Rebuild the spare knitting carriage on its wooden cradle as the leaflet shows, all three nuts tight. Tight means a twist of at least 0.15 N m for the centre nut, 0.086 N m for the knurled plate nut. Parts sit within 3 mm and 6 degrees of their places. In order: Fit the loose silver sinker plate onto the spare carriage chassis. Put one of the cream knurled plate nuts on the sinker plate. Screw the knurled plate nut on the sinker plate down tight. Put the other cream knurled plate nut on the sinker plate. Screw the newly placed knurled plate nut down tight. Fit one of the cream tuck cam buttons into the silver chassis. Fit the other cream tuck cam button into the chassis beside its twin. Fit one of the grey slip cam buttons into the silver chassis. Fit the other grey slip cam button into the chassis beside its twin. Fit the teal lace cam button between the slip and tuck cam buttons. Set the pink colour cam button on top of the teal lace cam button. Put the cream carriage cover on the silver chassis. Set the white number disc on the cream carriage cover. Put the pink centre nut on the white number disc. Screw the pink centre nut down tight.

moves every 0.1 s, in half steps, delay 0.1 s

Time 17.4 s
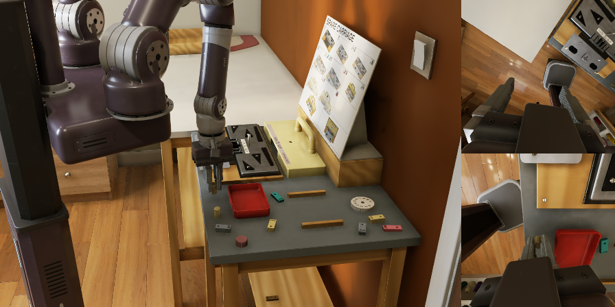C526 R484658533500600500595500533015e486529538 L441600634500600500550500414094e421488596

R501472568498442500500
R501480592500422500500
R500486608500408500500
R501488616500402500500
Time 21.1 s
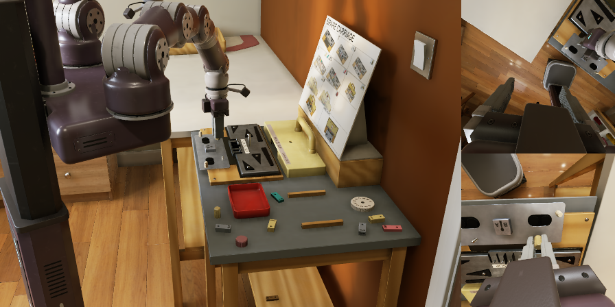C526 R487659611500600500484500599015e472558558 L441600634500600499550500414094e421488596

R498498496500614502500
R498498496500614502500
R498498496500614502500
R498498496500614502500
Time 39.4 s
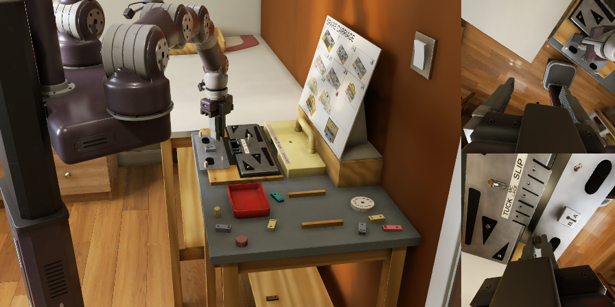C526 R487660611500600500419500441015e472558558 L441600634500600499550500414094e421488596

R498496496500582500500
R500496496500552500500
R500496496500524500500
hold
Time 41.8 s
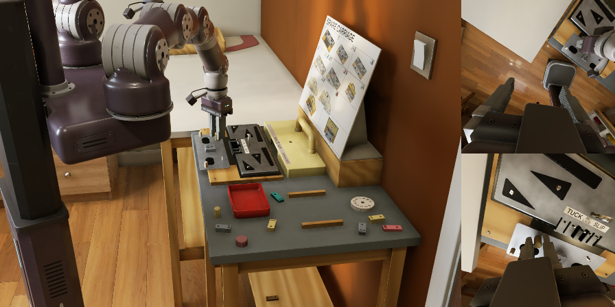C526 R487660611500600500573500432022e472559558 L441600634500600499550500414094e421488596

R500498498500412500500
R500498496500436500500
R500498496502466500500
hold
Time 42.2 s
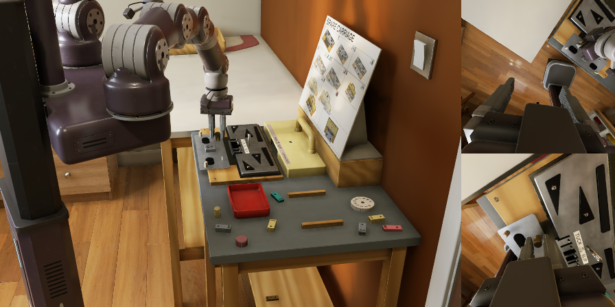C526 R487660611500600499599500489022e472559558 L441600634500600499550500414094e421488596

hold
R498498498500500500500
hold
R500498498500500500485
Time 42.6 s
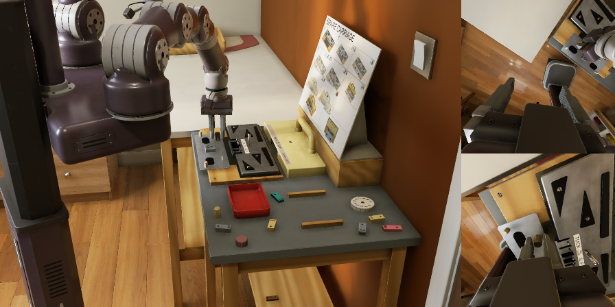C526 R487660611500600500600500494022e472559558 L441600634500600499550500414094e421488596

hold
hold
hold
R500496498500502500500
R500496498500514500500
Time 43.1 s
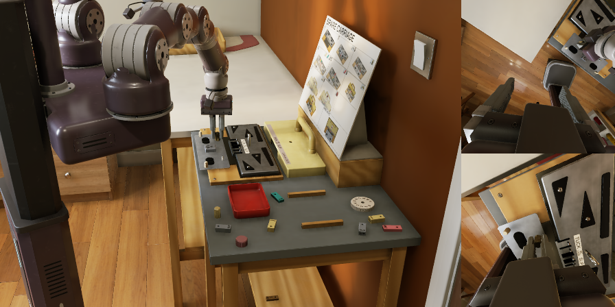C526 R487660611499600500600501494015e472559558 L441600634500600499550500414094e421488596

R500498498500532500500
R500496498500566500500
R500496498500598500500
R500496498500614500500
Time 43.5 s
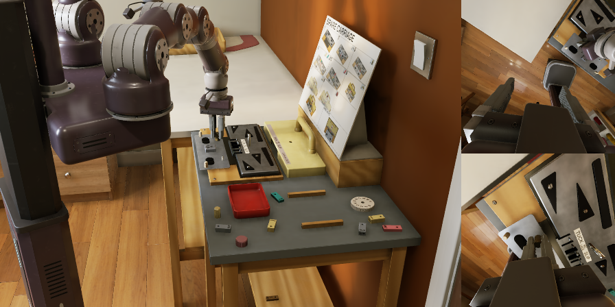C526 R487660611500600500592500461015e472559558 L441600634500600500550500414094e421488596

R502496496500618500500
R502496496500618500500
R502496496500618500500
R502496496500616500500
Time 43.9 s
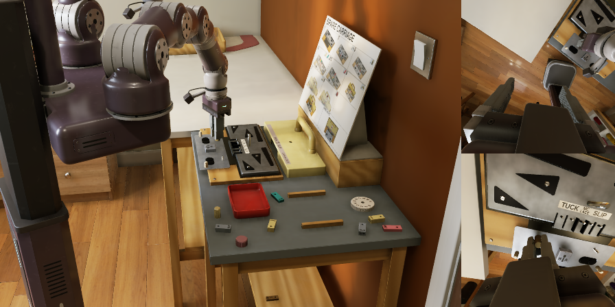C526 R487660611500600500541500409015e472559558 L441600635500600499550500414094e421488596

R502496496500616500500e502498502
R501496494500618500500
R501496494500618500500
R501496494500616500500
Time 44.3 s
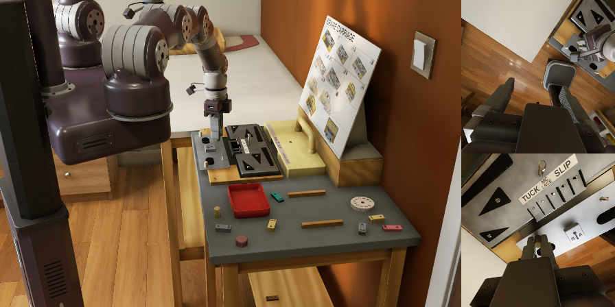C526 R487660611500600500459500409015e472559559 L441600635500600499550500414094e420488595

R501496492500612500500
R501496492500594500500
R501496492500570500500
R501496492498538500500
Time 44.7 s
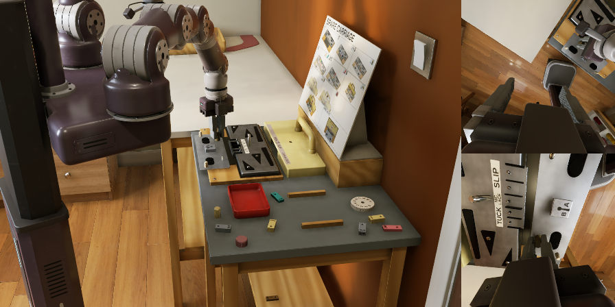C526 R487660612500600500407500464015e472559558 L441600635500600499550500414094e420488595

hold
hold
hold
R501496490498512500500
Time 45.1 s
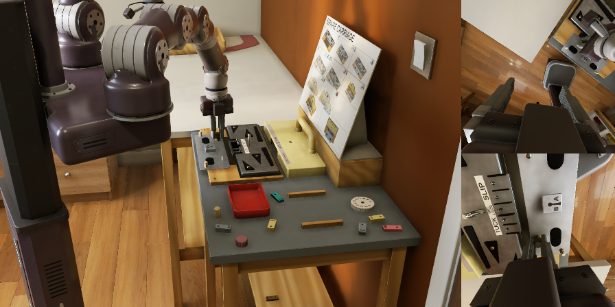C526 R487660612500600500402500480015e472559558 L441600635500600499550500414094e420488595

R499496490498524500500
R499496490498524500500
R499496490498518500500
hold
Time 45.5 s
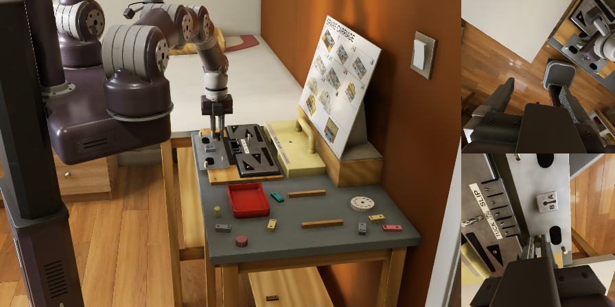C526 R487660612500600500400500493015e472559558 L441600635500600499550500414094e420488595

hold
hold
R499496490498500500510
R499496490498500500507
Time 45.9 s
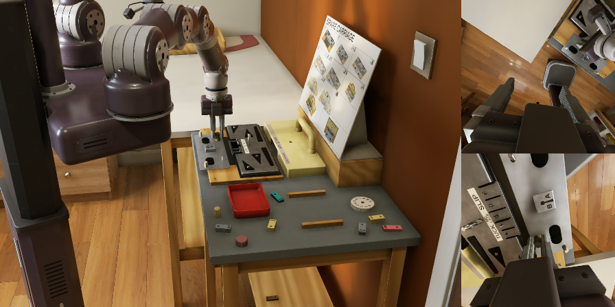C526 R487660611500600500400500498024e472559558 L441600635500600499550500414094e420488595

hold
hold
R500500500500492500500
R500500498500478500500
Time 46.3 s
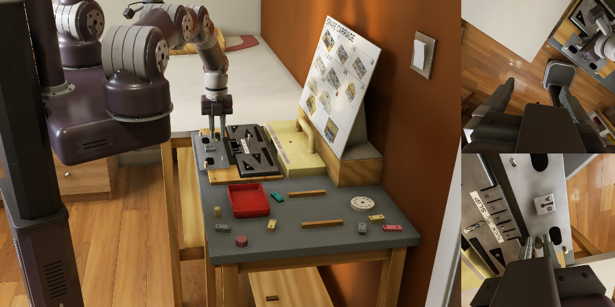C526 R487660611500600500400500497022e472559558 L441600634500600500550500414094e420488595

R500498496500450500500
R500496496502414500500
R498496498502390500500
R498498498500384500500
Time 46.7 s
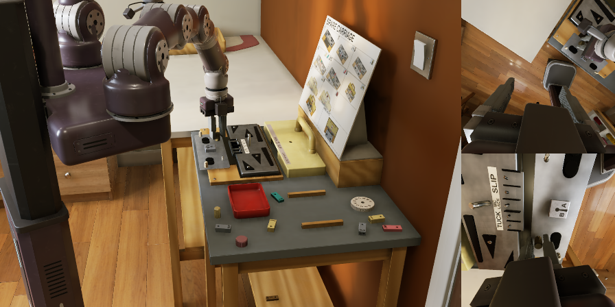C526 R487660611500600500412500453022e472558558 L441600634500600499550500414094e420488595

R500498498500382498500
R500498498500382498500
R500498496500382500500
R500498496500382500500
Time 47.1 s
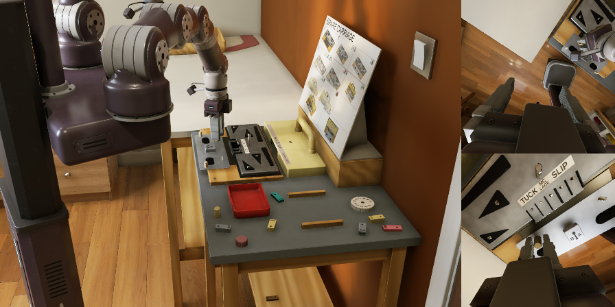C526 R487660611500600500487500401022e472559558 L441600634500600499550500414094e420488595

R500496498500382500500
R500496498500382500500
R500498498500382500500
R500498498500382500500
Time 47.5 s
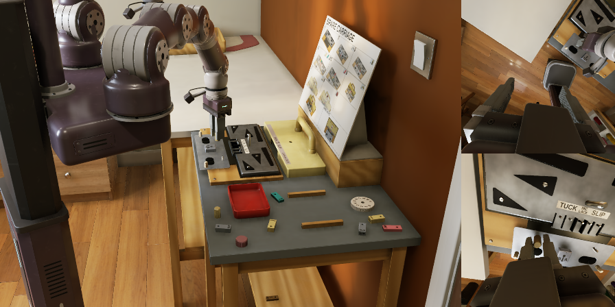C526 R487660611500600500558500419022e472559558 L441600634500600499550500414094e420488595

R498498498500382500500
R500498496500382498500
R500498496500382498500
R500498496500382500500
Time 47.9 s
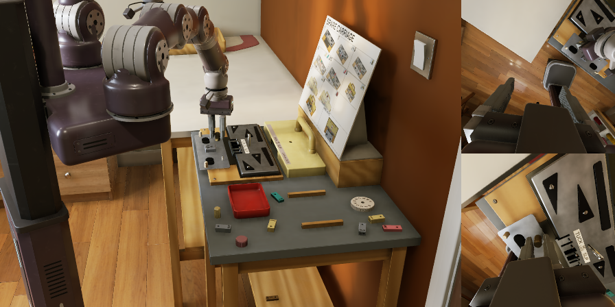C526 R487660611500600500600500491022e472559558 L441600634500600499550500414094e420488595

R498498498500382500500
R500498498500382500500
R500498496500382500500
R500498496500382500500
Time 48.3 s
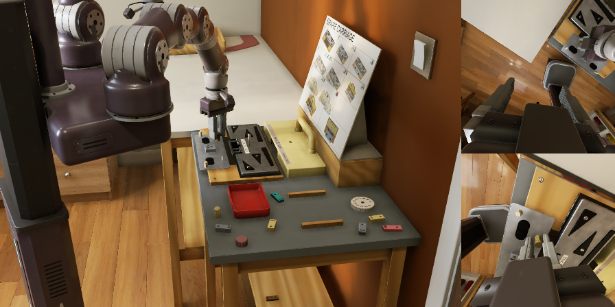C526 R487660611500600500572501569022e472559558 L441600634500600499550500414094e420488595

R500498498500382498500
R500498498502382498500
R498498498502382500500
R498496496500382500500
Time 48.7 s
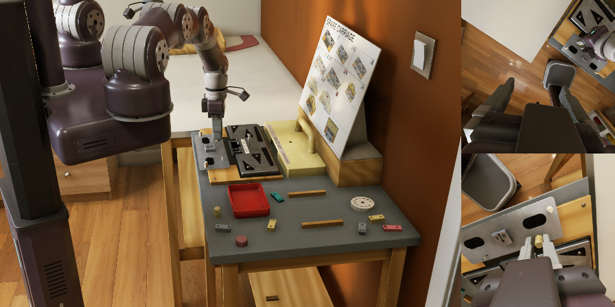C526 R487660611500600500484500599022e472559558 L441600634500600499550500414094e420488595

R500498496500394500500
R500498498500418500500e500496504 Le500498502
R500498498500448500500
R500498498500476500500
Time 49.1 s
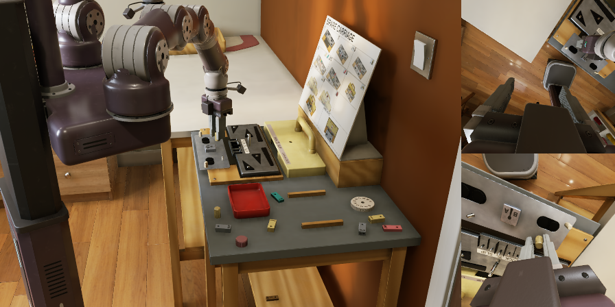C526 R487660611500600500433500574022e472558558 L441599634500600500550500414094e420488595

hold
hold
R500498496502502500486
hold
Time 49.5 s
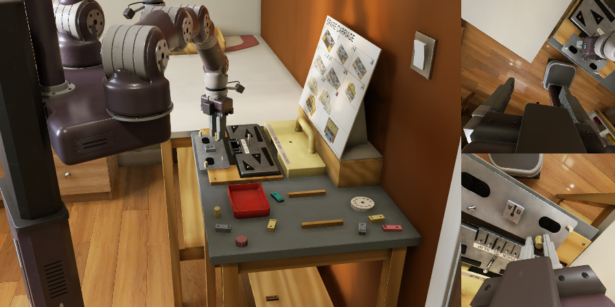C526 R487660611500600500428500570022e472558559 L441600634500600500550500414094e420488596

R500496498500500500500
hold
R502496496500502500500
R502496496500514500500
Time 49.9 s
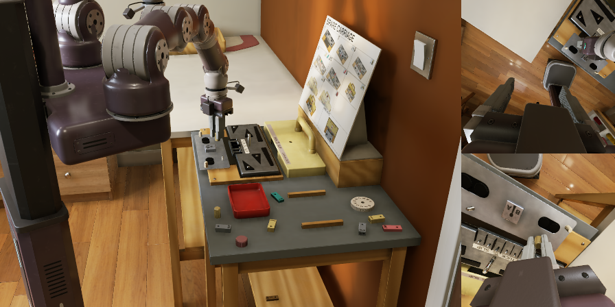C526 R487660611500600500429500570015e472558559 L441600634500600499550500414094e420488596

R502496496500532500500
R502496496500566500500
R502496496500596500500
R502496496500610500500
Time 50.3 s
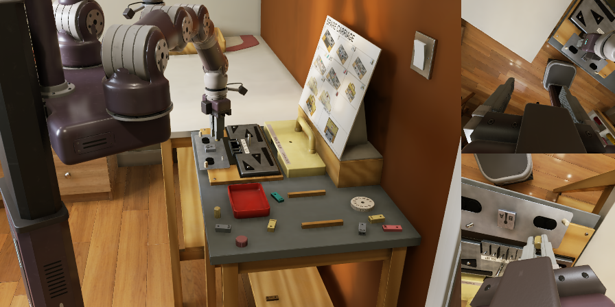C526 R487660611500600500456500590015e472558559 L441600635500600499550500414094e420488596

R502496496500616500500
R501496494500616500500
R501496494500616500500
R501496494500616500500
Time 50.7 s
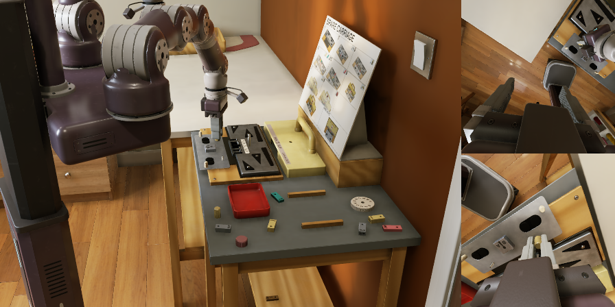C526 R487660611500600500535500594015e472558559 L441600635500600499550500414094e420488595

R501496494500616500500
R501496492500614500500
R501496492500614500500
R501496492498616502500
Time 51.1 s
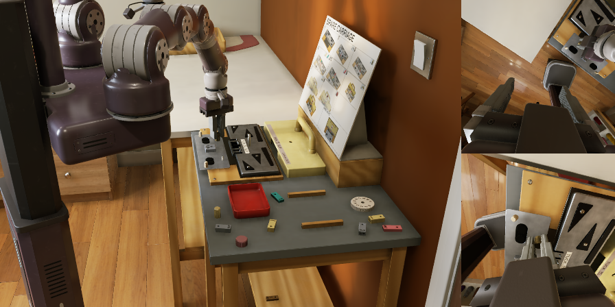C526 R487660611500600501593500538015e472558559 L441600635500600499550500414094e420488595

R499496492498616502500
R499496492498616500500
R499496492498616500500
R499496492500616500500
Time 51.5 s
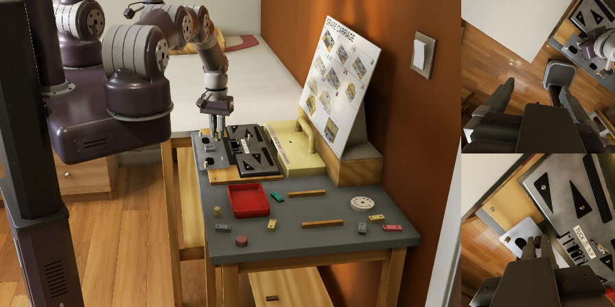C526 R487660611500600500590500457015e472558559 L441600635500600499550500414094e420488595

R499496492500614502500
R497496492500614502500
R497496492500616502500
R497496492500616502500
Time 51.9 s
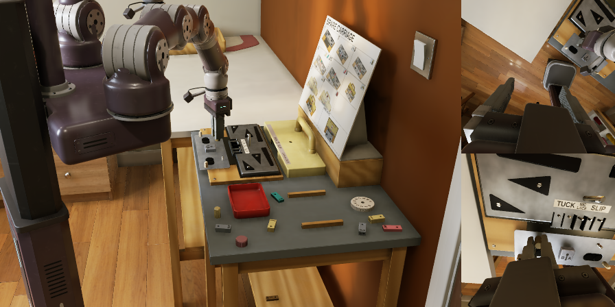C526 R487660611500600500530500405015e472558558 L441600635500600499550500414094e420488595

R497496494500616502500
R497496494500616502500
R497496494500616502500
R499496494500616500500
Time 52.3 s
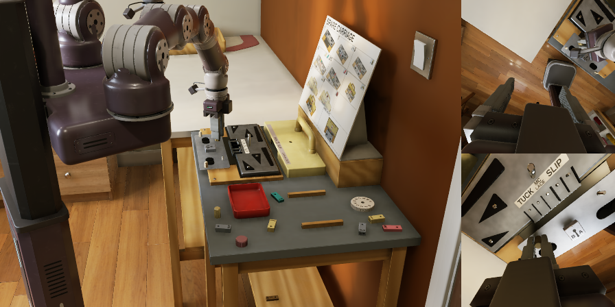C526 R487660611500600500451500413015e472558558 L441600634500600499550500414094e420488595

R499496494500614500500
R497496494500594500500
R498496496500568500500
R498496496500538500500
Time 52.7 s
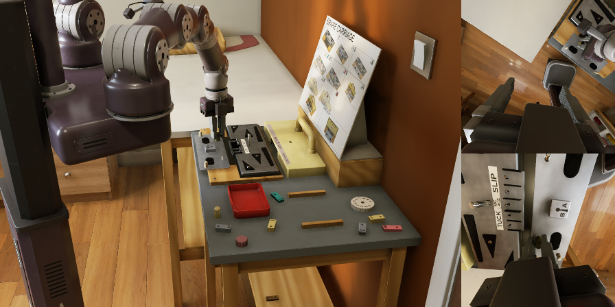C526 R487660611500600500405500467016e472558558 L441600634500600500550500414094e420488595

hold
hold
hold
R498496498500514500500
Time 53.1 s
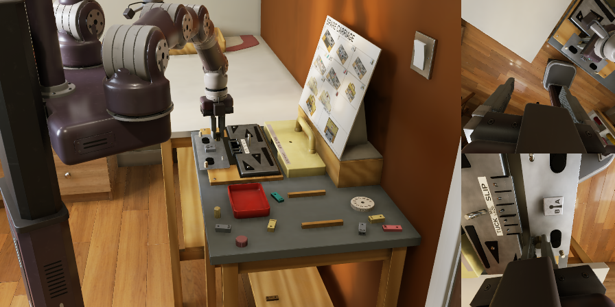C526 R487660611500600500403500478015e472558558 L441600634500600499550500414094e420488596

R498496498500526502500
R500496498500526500500
R500498496500520500500
hold
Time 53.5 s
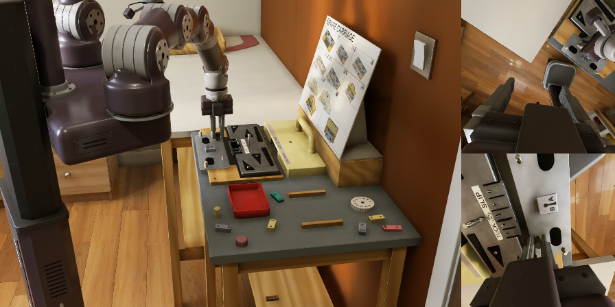C526 R487660611500600500400500493015e472559558 L441600634500600499550500414094e420488596

hold
hold
R500498498500500500510
R500498498500500500507
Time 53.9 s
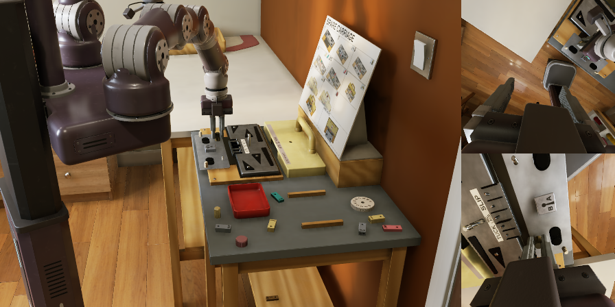C526 R487660611500600500400500495018e472559558 L441600634500600499550500414094e420488596

hold
hold
R500486496
R499470492500496500500
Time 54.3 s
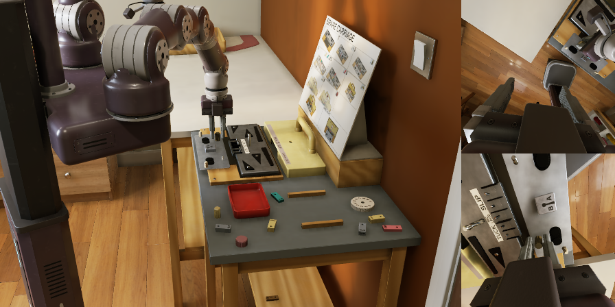C526 R487660611500600499400500495022e472559558 L441600634500600499550500414094e421488596

R504460480500486500500
R512462463500470500500
R524470437500446500500
R536484410500422500500
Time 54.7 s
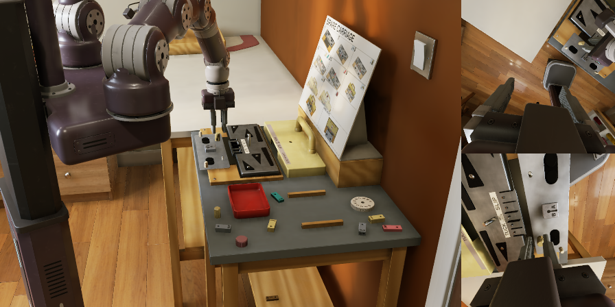C526 R489653606500600500402500480022e473549557 L441600634500600499550500414094e421488596

R542494392500404500500
R545498379498392500500e545442468 Le500502502
R540498374498388498500
R530498369498384498500
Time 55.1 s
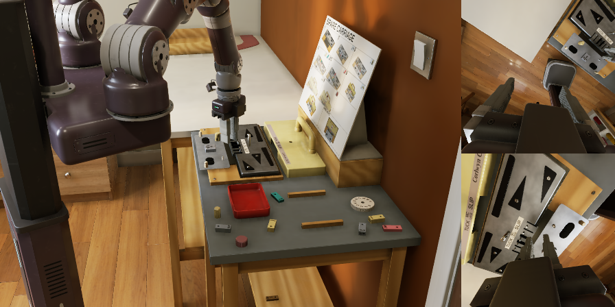C526 R497651583500600500439500421022e481535551 L441600634500600499550500414094e421488596

R515500366498384498500
R503500365498384500500
R490500370498386500500
R478500376498392500500
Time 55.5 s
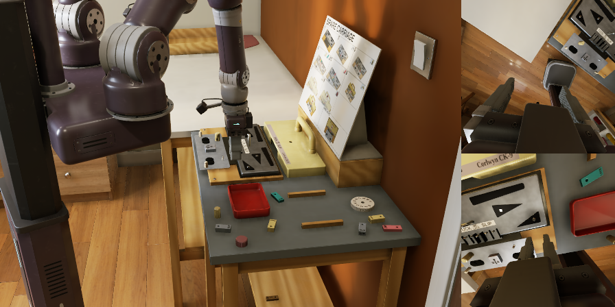C526 R499651553500600501527501404022e490525540 L441600634500600499550500414094e420488596

R470500376498394500500e521488464
R468502374498392500500e526496461
R470502376500392500500e532504457
R471502382498400498500e536510458
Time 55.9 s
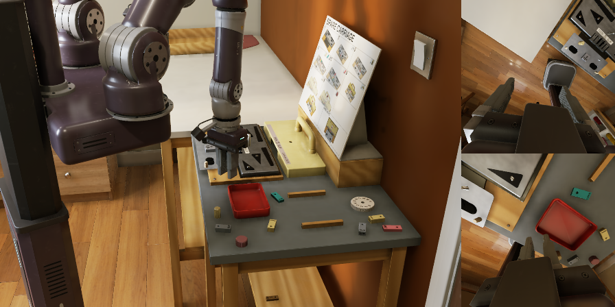C526 R493651531500600500581501442022e493523534 L441600634500600499550500414094e420488596

R474504396498414498500e536518460
R480510420498432498500e535526465
R485516443498450500500e532532473
R491520467498472500500e523532490
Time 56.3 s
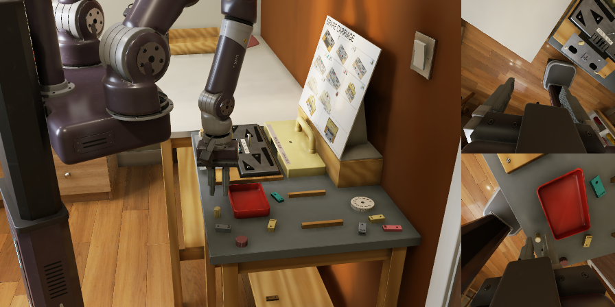C526 R487653512500600500600501496022e501527525 L441600634500600499550500414094e421488596

R494518482500488498500
R497512494
hold
hold
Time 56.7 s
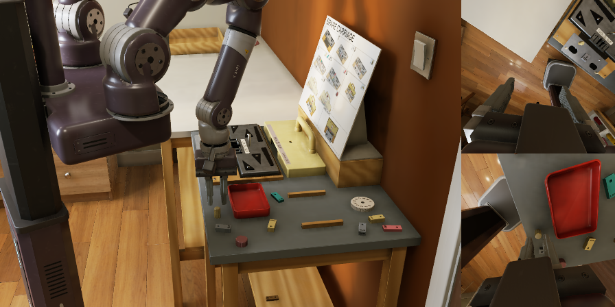C526 R487656509500600500600500505022e505532523 L441600634500600500550500414094e421488596

R500498498
hold
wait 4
R500500500
hold
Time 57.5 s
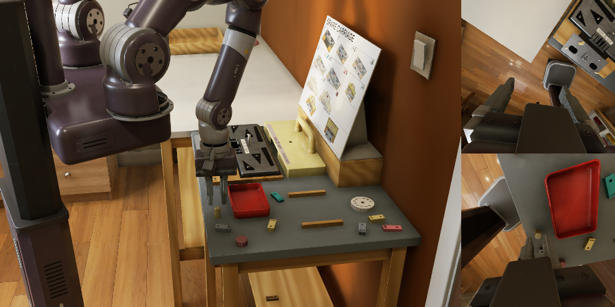C526 R487656509500600500600500504022e505532523 L441600634500600500550500414094e420488596

hold
hold
R498508500500484500508
R498518502500472500500
R498526502500474500500
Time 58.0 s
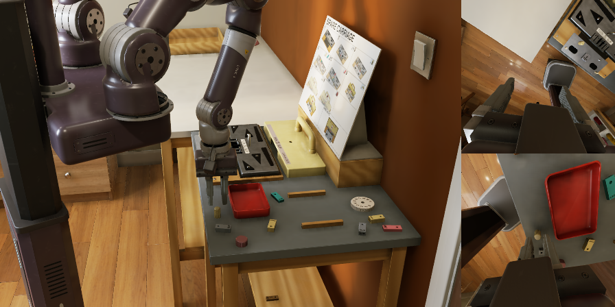C526 R487657509500600500600500508030e504533524 L441600634500600500550500414094e421488596

R500528502500482500500
R498526498
R498522498
hold
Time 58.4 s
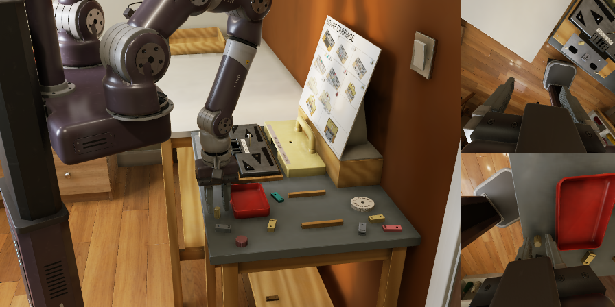C526 R487662510500600500597500522030e505539525 L441600634500600500550500414094e421488596

R500502498
hold
hold
R500500498500500500481
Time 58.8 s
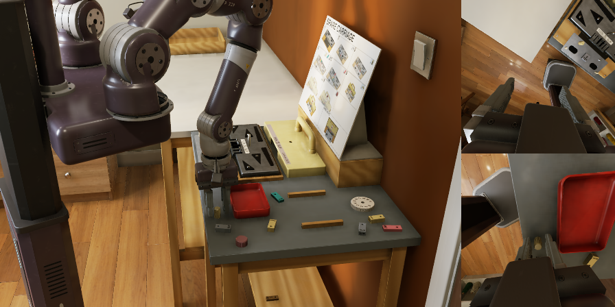C526 R487664510500600500598500522030e506541525 L441600634500600500550500414094e420488596

hold
hold
hold
R498496500500500500494
R498478500500498500500
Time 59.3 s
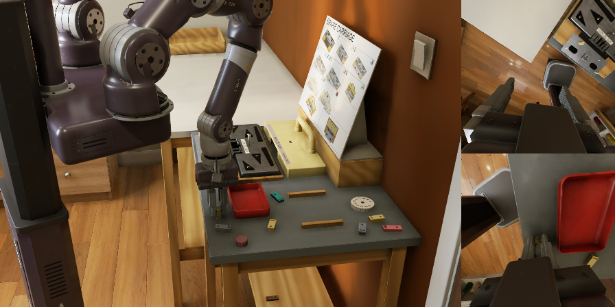C526 R487664510500600500598500522015e506541525 L441600634500600500550500414094e420488596

R498460504500494500500
R500452518500480500500
R499456536500464500500
R500466562500440500500
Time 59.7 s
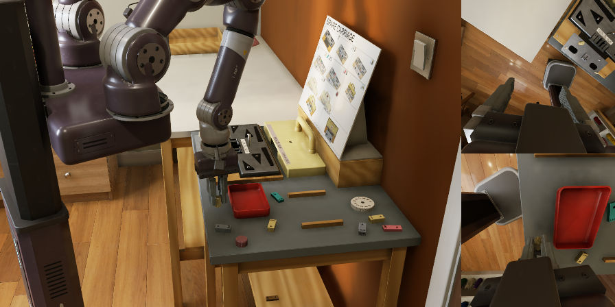C526 R487656513500600500595500532015e503533526 L441599634500600500550500414094e420488596

R502476586500418500500
R504484602500402500500
R505486612500392502500
R505488616502388502500
